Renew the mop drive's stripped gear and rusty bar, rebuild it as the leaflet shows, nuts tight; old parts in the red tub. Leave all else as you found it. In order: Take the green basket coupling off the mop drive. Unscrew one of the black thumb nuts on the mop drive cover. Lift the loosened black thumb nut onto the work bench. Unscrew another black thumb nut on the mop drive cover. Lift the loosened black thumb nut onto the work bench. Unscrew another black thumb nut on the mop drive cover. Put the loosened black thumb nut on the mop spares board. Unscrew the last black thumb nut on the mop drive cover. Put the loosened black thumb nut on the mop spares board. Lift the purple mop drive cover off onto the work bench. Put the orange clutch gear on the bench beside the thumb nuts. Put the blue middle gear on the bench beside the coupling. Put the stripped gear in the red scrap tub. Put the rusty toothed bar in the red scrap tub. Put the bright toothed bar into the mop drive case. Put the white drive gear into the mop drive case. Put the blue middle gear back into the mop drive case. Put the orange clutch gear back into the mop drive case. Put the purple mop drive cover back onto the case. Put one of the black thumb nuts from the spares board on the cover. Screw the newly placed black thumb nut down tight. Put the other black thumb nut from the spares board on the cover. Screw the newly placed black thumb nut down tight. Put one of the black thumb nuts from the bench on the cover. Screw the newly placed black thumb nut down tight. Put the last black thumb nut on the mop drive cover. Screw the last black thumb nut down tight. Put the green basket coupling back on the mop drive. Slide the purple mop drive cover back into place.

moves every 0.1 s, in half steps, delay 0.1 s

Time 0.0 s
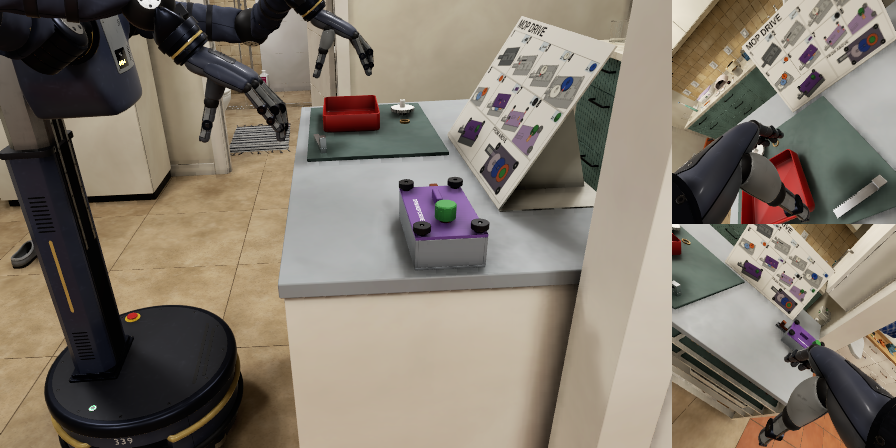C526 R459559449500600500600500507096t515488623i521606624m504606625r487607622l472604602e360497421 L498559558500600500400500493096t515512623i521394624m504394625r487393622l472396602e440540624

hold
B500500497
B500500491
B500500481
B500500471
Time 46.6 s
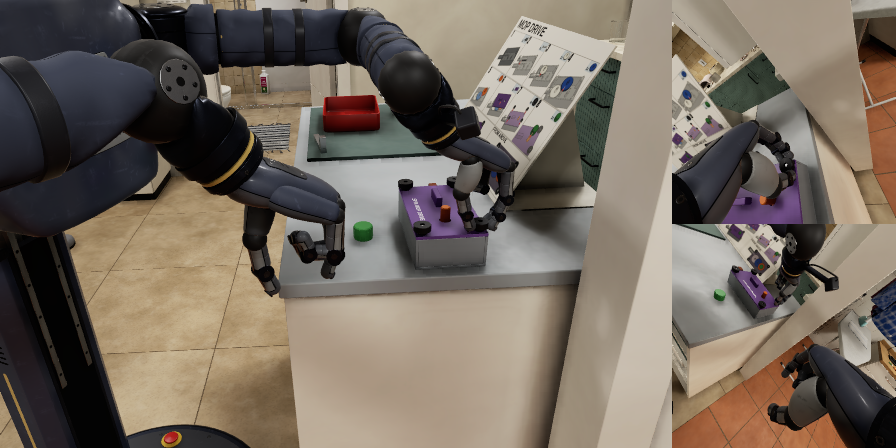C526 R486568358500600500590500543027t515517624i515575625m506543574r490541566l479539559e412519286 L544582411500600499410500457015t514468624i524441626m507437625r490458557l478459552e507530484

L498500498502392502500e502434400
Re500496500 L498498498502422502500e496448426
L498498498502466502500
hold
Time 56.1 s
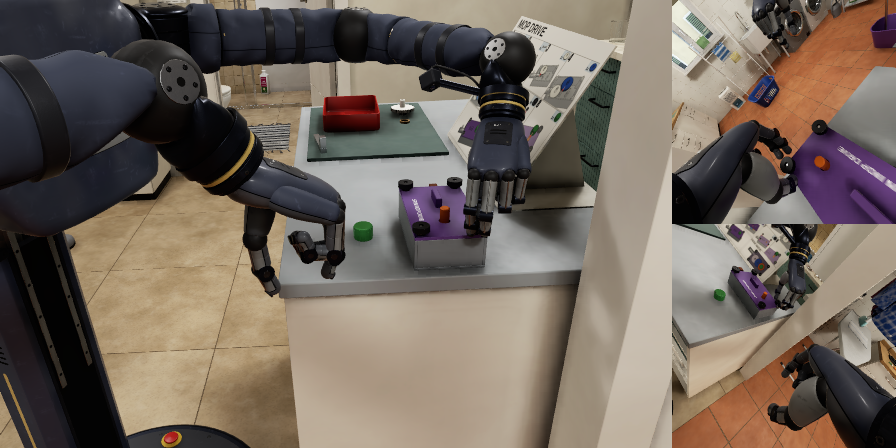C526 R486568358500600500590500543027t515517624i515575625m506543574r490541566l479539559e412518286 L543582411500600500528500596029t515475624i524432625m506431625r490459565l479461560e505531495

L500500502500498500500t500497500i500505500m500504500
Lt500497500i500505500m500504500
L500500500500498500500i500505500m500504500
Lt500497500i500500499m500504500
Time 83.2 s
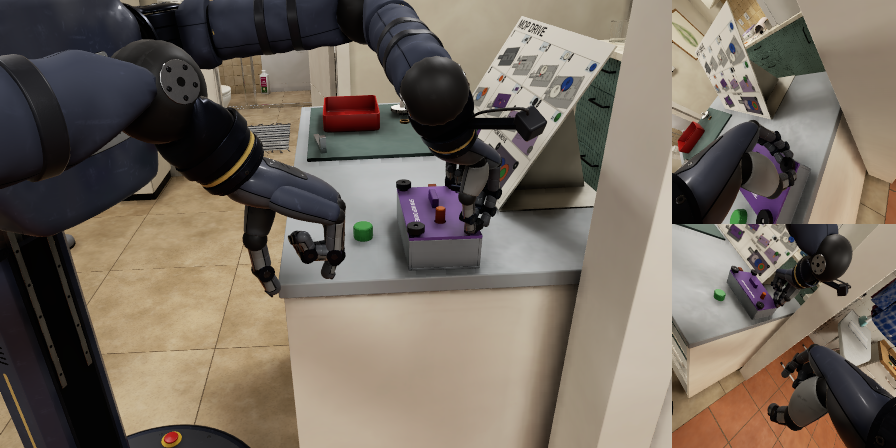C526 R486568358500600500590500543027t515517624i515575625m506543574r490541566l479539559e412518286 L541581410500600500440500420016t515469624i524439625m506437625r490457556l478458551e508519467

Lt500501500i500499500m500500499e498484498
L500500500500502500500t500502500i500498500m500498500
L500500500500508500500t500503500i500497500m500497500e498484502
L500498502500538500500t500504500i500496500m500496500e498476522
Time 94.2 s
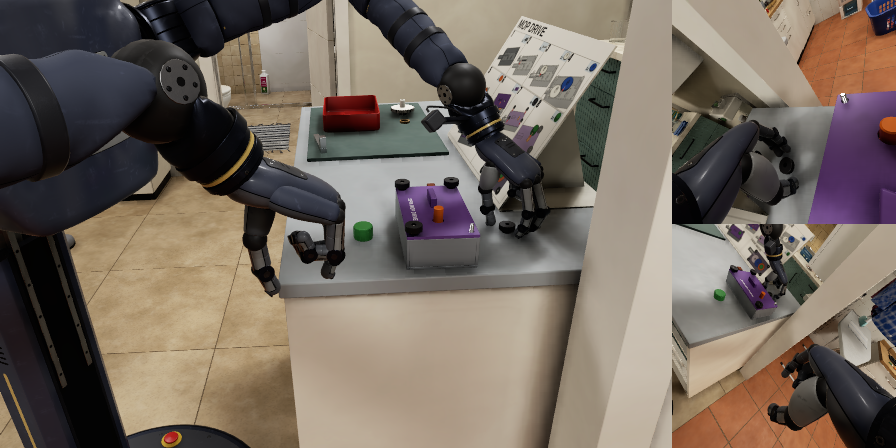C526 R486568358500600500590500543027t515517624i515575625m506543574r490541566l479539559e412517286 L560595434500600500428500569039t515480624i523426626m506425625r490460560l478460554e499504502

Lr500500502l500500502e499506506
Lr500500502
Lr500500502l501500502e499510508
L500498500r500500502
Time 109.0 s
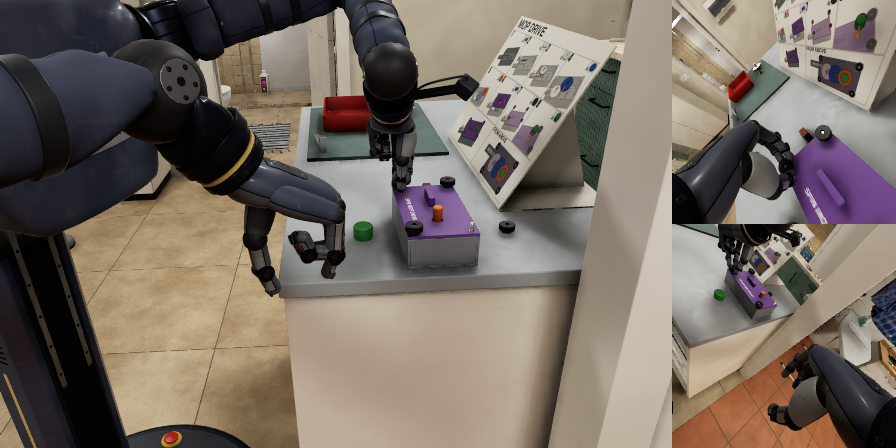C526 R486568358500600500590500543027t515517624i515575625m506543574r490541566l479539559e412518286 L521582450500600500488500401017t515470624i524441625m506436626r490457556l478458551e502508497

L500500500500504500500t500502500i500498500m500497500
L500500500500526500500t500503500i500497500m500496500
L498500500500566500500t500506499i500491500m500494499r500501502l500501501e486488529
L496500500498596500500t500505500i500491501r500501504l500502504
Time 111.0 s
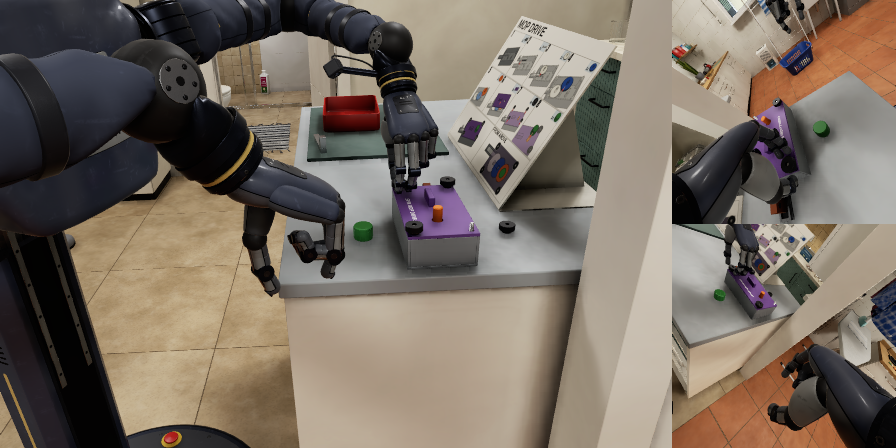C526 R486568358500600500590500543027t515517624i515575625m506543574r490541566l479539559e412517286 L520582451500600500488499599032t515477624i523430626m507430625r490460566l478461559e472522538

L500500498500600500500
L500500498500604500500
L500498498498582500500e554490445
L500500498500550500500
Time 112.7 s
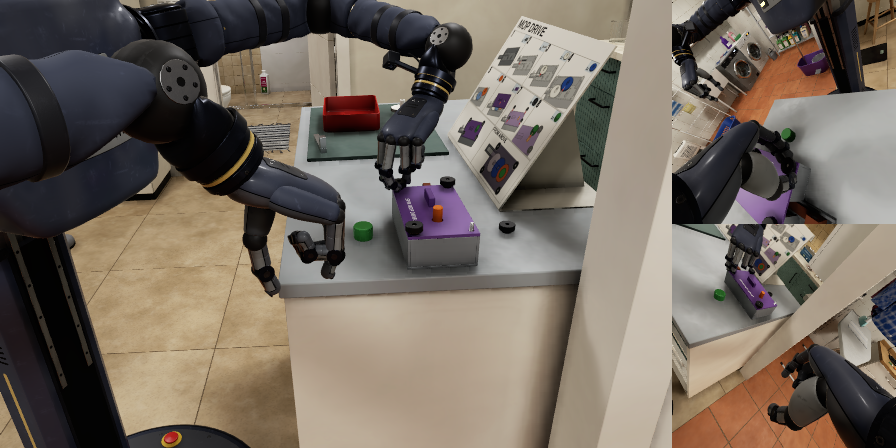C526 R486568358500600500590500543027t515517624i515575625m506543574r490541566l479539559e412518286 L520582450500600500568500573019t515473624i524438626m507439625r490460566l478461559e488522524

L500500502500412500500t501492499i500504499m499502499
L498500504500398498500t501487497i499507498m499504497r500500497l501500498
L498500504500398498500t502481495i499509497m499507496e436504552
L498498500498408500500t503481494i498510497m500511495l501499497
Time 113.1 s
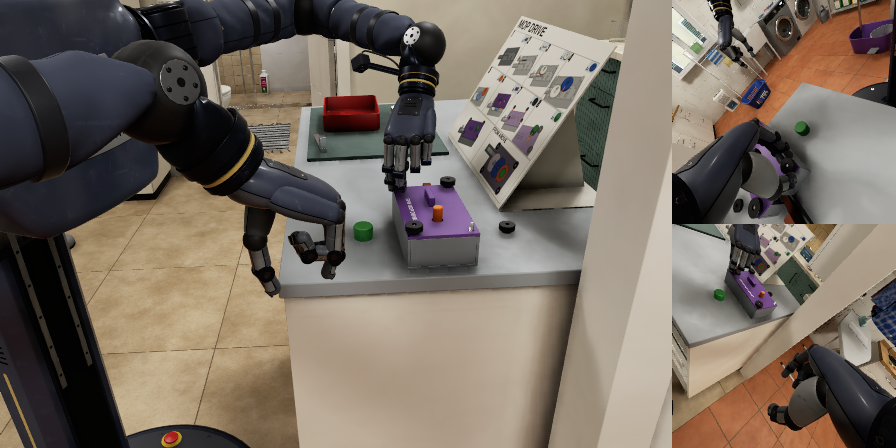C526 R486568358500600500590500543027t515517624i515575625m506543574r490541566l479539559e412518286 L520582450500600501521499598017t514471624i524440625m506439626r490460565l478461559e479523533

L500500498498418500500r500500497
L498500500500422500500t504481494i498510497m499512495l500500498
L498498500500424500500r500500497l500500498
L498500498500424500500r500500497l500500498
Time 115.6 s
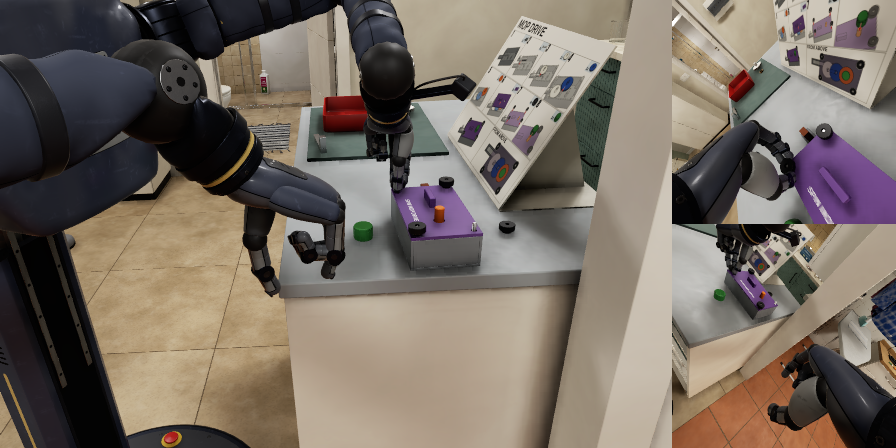C526 R486568358500600500590500543027t515517624i515575625m506543574r490541566l479539559e412517286 L519582450500600500488500401016t514471624i523441625m507439626r490457556l478458551e502507497

hold
Lt502489497i499505498m499506497
Lt501496499i500502499m500502499
L500498500500504500500t500501500i500499500m500499500
L500498500500514500500t500502500i500498500m500498500
L498498500500548500500t500503500i500497500m500497500
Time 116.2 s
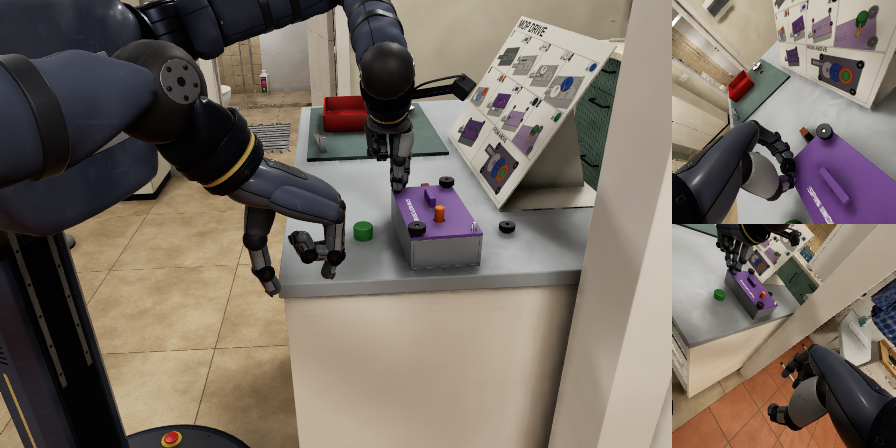C526 R486568358500600500590500543027t515517624i515575625m506543574r490541566l479539559e412517286 L520582450500600500485500401019t514473624i524440625m507438626r490457556l478458551e501507498

L498500500500584500500t500504500i500496500m500496500e481486538
L498500500500602500500t500506500i500491500m500492500r500502503l500501501
L498498500500606500500t501502500r500502506l501502505
L498500500500604500500r500502506l500502504
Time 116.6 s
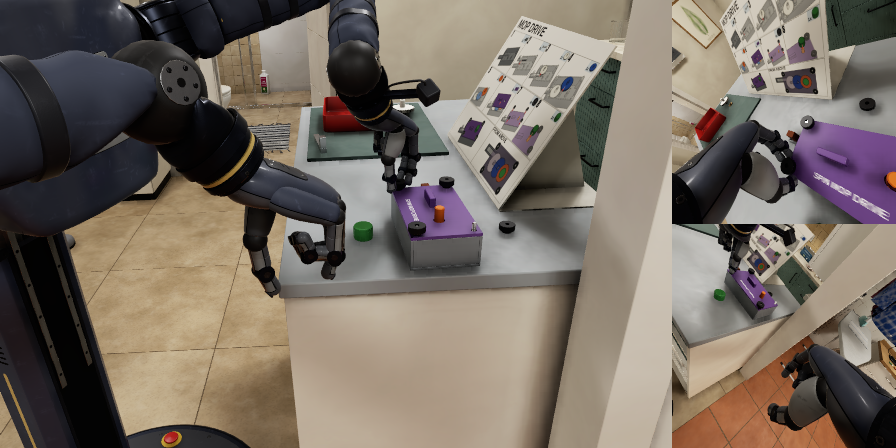C526 R486568358500600500590500543027t515517624i515575625m506543574r490541566l479539559e412517286 L519582450500600500429500430030t514478624i524433625m507432626r490459557l478459551e496506509

L498502500498604500500r500500503l501502506e438542602
L498500502498606500500r500500502e421562611
L498500504500604498500r500500502l501500504
L498500502498596498500r500501503l500500502
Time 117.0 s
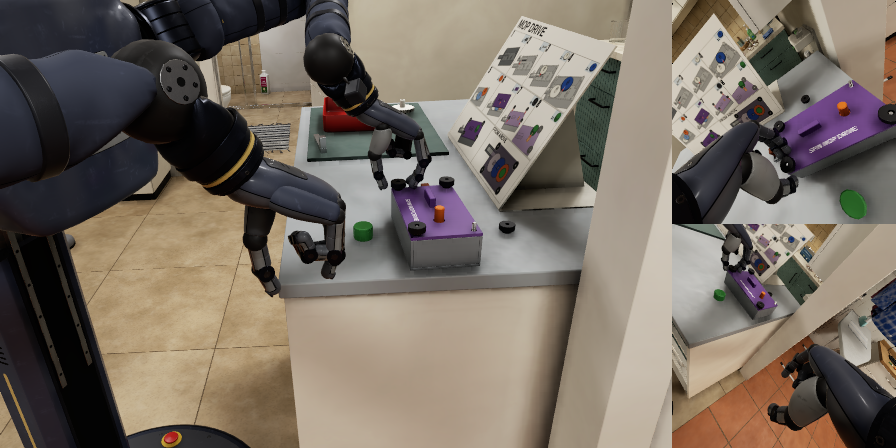C526 R486568358500600500590500543027t515517624i515575625m506543574r490541566l479539559e412517286 L519582450499600501400499502033t515477624i524430625m507429626r490460563l479461558e480516531

L500500500498588500500r500500502
L502500500498582500500r500500502
L502500500498576500500
L502500502498572502500
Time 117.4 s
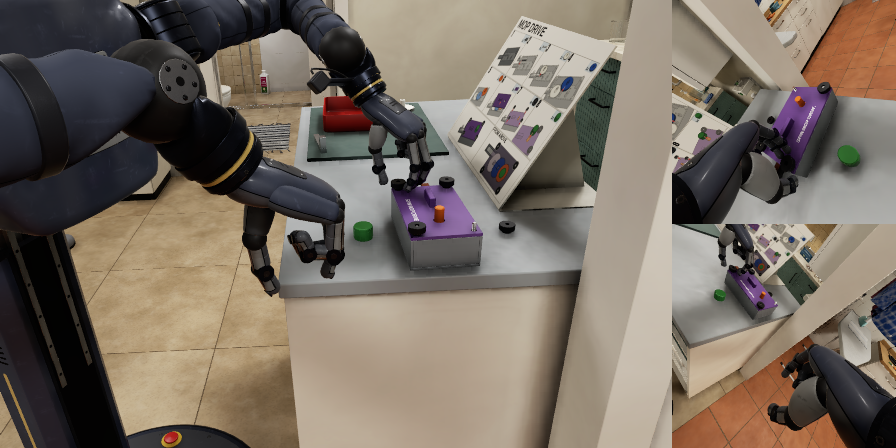C526 R486568358500600500590500543027t515517624i515575625m506543574r490541566l479539559e412517286 L519582450500600501423499564033t515477624i524430625m507429626r490460565l478461559e469522540

L502500502498572502500
L502500500498572500500
L502498500498572500500
L502500500500578500500e534506479
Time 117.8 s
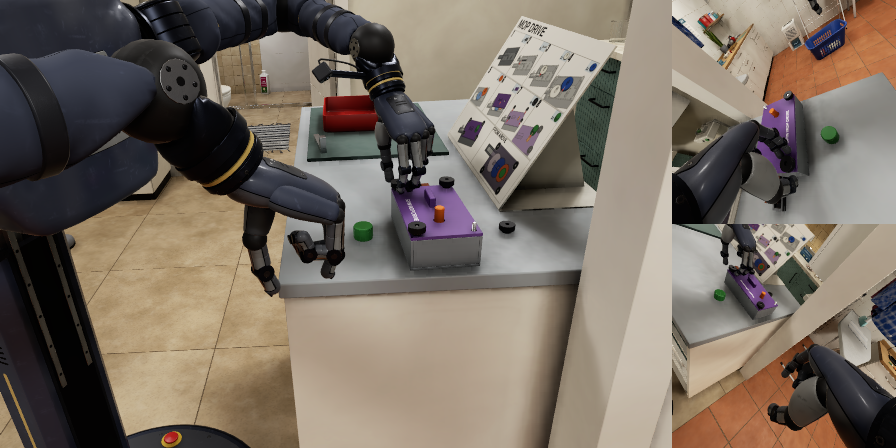C526 R486568358500600500590500543027t515517624i515575625m506543574r490541566l479539559e412517286 L519582450500600501461499592033t515477624i524430625m507429626r490460566l478461559e470522539

L502500500500586500500
L500502498500594500500
L500498498498600500500
L500500498500588500500
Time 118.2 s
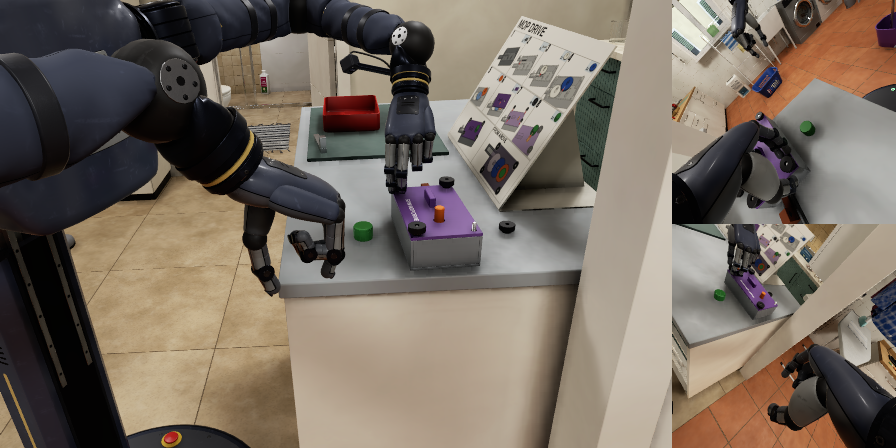C526 R486568358500600500590500543027t515517624i515575625m506543574r490541566l479539559e412517286 L519582450500600500534500594033t515477624i524430625m507429626r490460566l478461559e483522529

L500500498500558500500
L500498500500530500500e520490476
L500500502500512500500
hold
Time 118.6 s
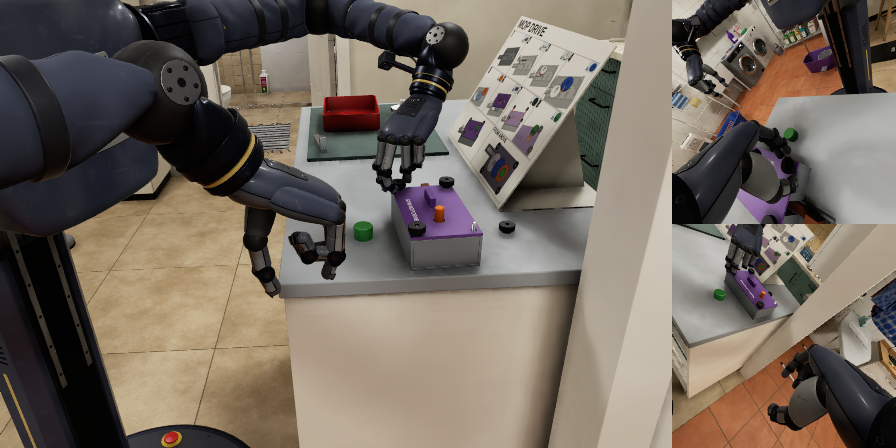C526 R486568358500600500590500543027t515517624i515575625m506543574r490541566l479539559e412518286 L519582450500600500567500575033t515477624i524430625m507429626r490460566l478461559e488521524

hold
hold
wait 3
L498502500
hold
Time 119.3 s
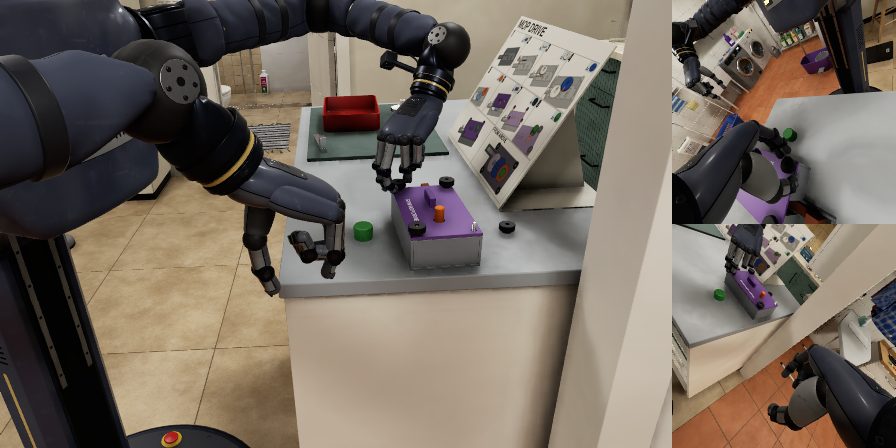C526 R486568358500600500590500543027t515517624i515575625m506543574r490541566l479539559e412518286 L519582450500600500567500574033t515477624i524430625m507429626r490460566l478461559e488521524

L500500500
hold
Lt500497500i500503500m500504500
Lt500495500i500505500m500506500
Lt500495500i500505500
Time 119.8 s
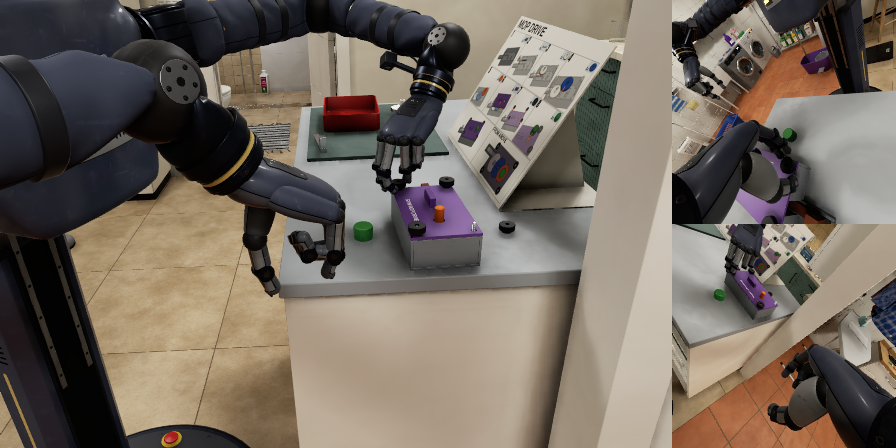C526 R486568358500600500590500543027t515517624i515575625m506543574r490541566l479539559e412518286 L519582450500600500567500574028t515475624i524432625m507432626r490460566l478461559e488521524

L500500500500498500500t500496500i500505500m500506500
Lt500496500i500505500m500506500
L500500500500498500500t500496500i500505500m500506500
Lt500498500i500505500m499501499
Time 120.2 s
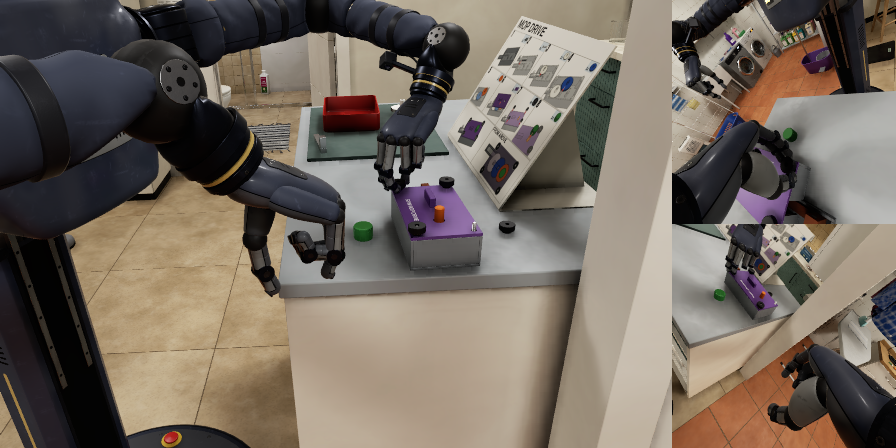C526 R486568358500600500590500543027t515517624i515575625m506543574r490541566l479539559e412518286 L519582450500600500566500575019t515471625i524437626m507437626r490460566l478461559e488521524

L500500500500498500500t500494498i500503499m499504498
L500500502500492500500t501486496i499506498m499507497r500500497l501499498
L500500502502456500500t501485495i499506497m500508497
L498500500502414500500t502487496r500500497l501500497
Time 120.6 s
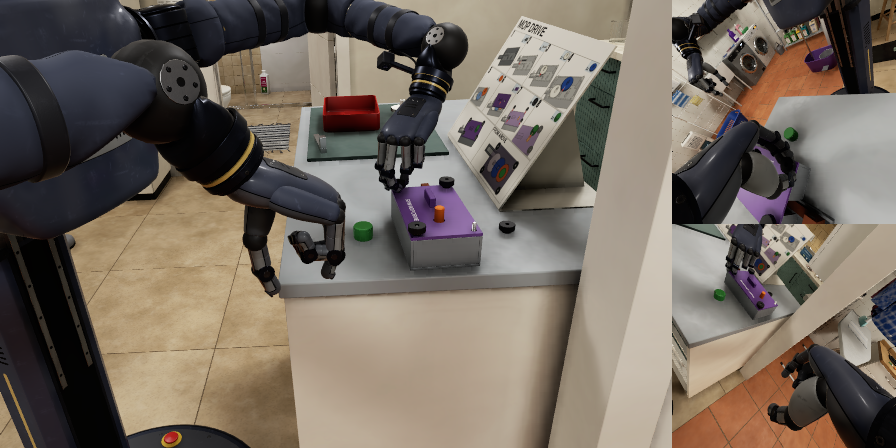C526 R486568358500600500590500543027t515517624i515575625m506543574r490541566l479539559e412518286 L519582450500600500560500580016t515469624i524439626m506439625r490460564l479461558e487521524

L498500502500400498500t502486496i498508498m500508497r500500497l500500498
L498498502498404498500t502484495i498508498m500509497r500500497l500500498e440506549
L498498500498410500500t503482494i498510497m499510496r500500497l500500498
L498500498498418500500t503481494r500500497l501499498
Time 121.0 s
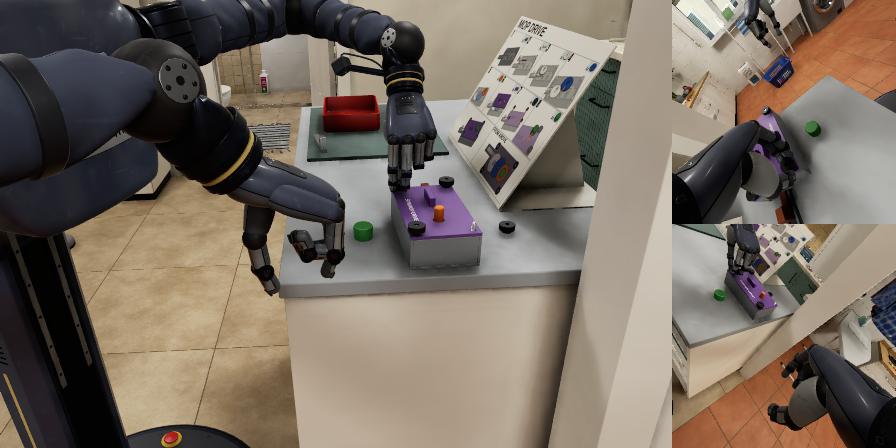C526 R486568358500600500590500543027t515517624i515575625m506543574r490541566l479539559e412517286 L519582450500600500484500599015t514469624i524439625m506439626r490460560l479460555e473523538

L498500498500424500500l500499498
L498500498500426500500r500499497l500499498
L498500498500426500500
L498500498502426500500l500499498
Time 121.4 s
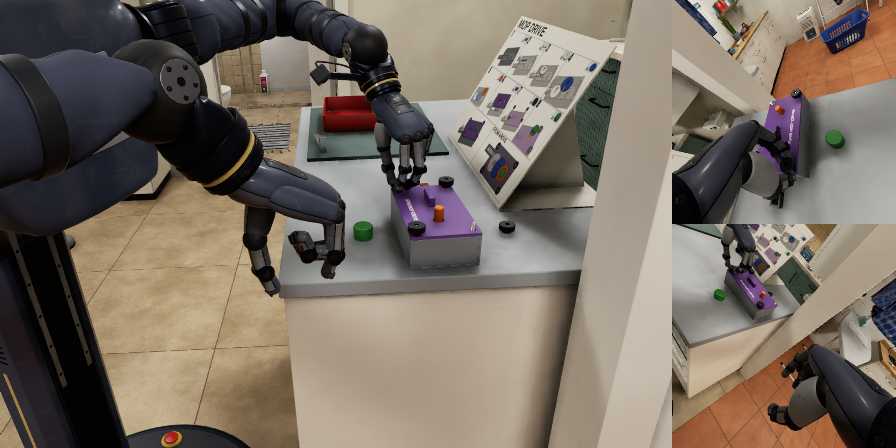C526 R486568358500600500590500543027t515517624i515575625m506543574r490541566l479539559e412517286 L519582450499600500433500574014t514469624i524439625m505440625r490459557l479459553e469524540

L500500498502422500500
L500500498502416500500r499499499
L500500498502410500500e564482452
L500500498502400500500
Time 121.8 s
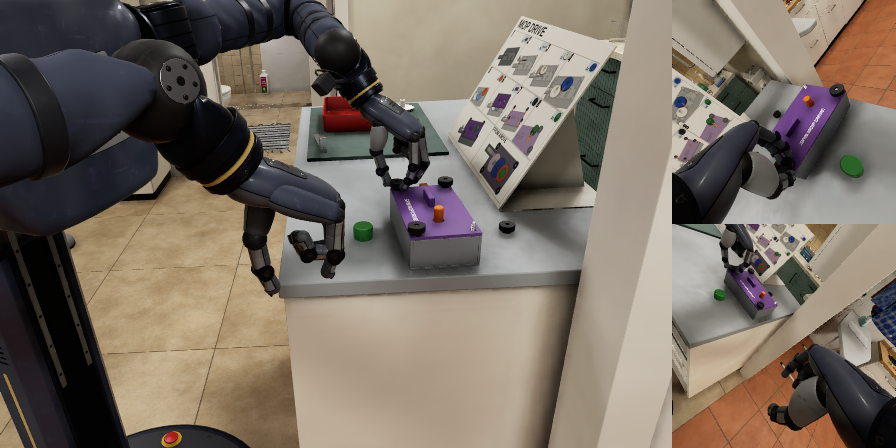C526 R486568358500600500590500543027t515517624i515575625m506543574r490541566l479539559e412517286 L519582450499600499402499520014t514469624i524439625m505440625r490459556l478458551e478522534

L500500498502392500500r500498499e591476410
L502500498504388500500
L502500498504388500500e577486393
L500500498502388502500e559464395
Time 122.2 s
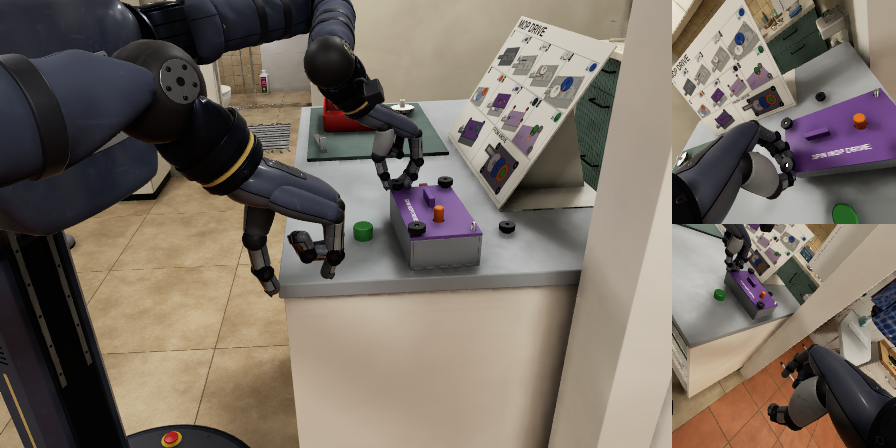C526 R486568358500600500590500543027t515517624i515575625m506543574r490541566l479539559e412517286 L519582449500600499414499450014t514469624i524439625m505440625r490457556l478458551e492519519

L500500498502394502500e542440402
L502498500504424500500e523452436
L500498500504458500500
L500500500502474502500t503483495i498508497m501508497e506484477
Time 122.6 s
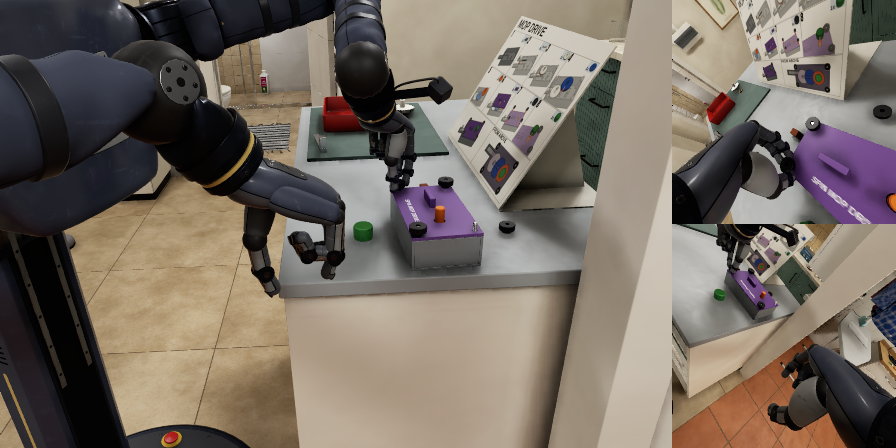C526 R486568358500600500590500543027t515517624i515575625m506543574r490541566l479539559e412518286 L519582449501600500465500406014t514469624i524439625m505440625r490457556l478458551e501510501

L500500500500478502500t503486496m501507498e502476482
L500498500500478500500i498507498m501506498
L500498500500478500500
L502500500500478502500t502486496
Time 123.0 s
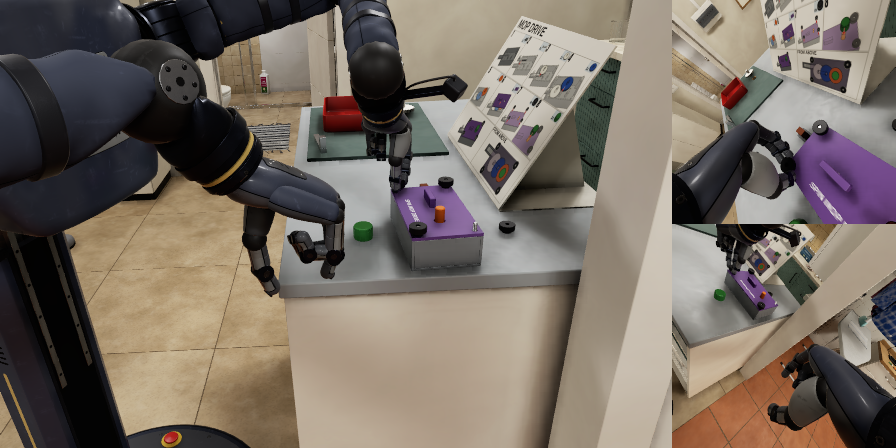C526 R486568358500600500590500543027t515517624i515575625m506543574r490541566l479539559e412518286 L519582449500600500481500402015t515469624i524439625m507439626r490457556l478458551e502508497

L502500500500476502500
L498502496500478502500t503484495i498509497m499508497e502474474
L500500498500482500500t503486496i499508497m499507497e491424461
L500498500500488498500t502485495e489438469
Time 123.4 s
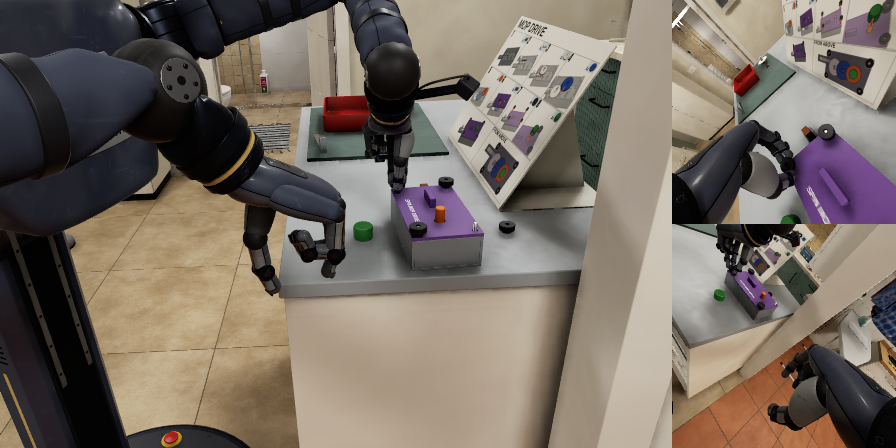C526 R486568358500600500590500543027t515517624i515575625m506543574r490541566l479539559e412517286 L519582449499600500496500400015t515469624i523439625m506439626r490457556l478458551e502506495

L500498502t502483494i498509496m500508496
Lt502486496i498508497m500507497
hold
Li499507498m500506498
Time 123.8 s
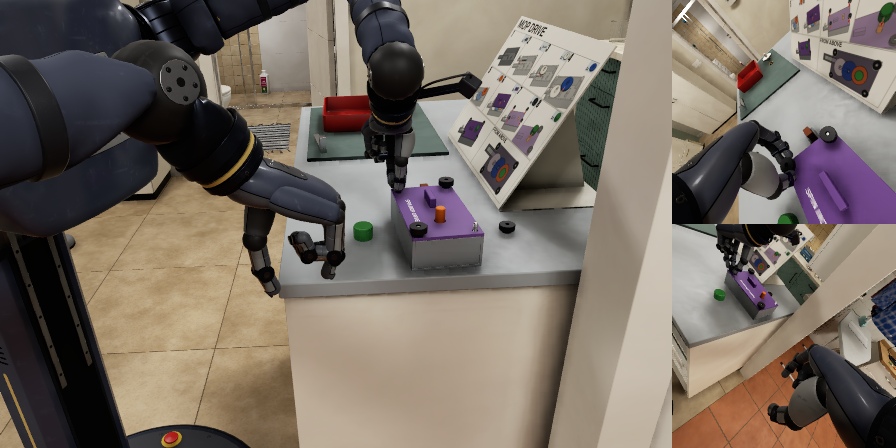C526 R486568358500600500590500543027t515517624i515575625m506543574r490541566l479539559e412518286 L519582449500600500500500400015t515469624i523439625m506440625r490457556l478458551e501498491

hold
hold
L500498500
hold
hold
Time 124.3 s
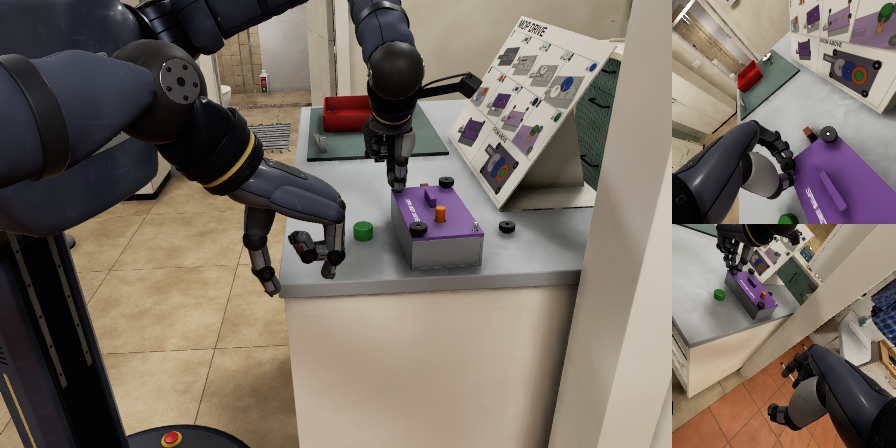C526 R486568358500600500590500543027t515517624i515575625m506543574r490541566l479539559e412518286 L519582449500600500500500400015t515469624i524439625m506439626r490457556l478458551e501498491

Lt502488497
L500498500500502500500t501494499i499503499m500503499
L500498500500504500500t500501500i500499500m500499500
L500498500500512500500t500502500i500498500m500498500
L498498500500550500500t500503500i500497500m500497500
L498500500500588500500t500503500i500496500m500496500
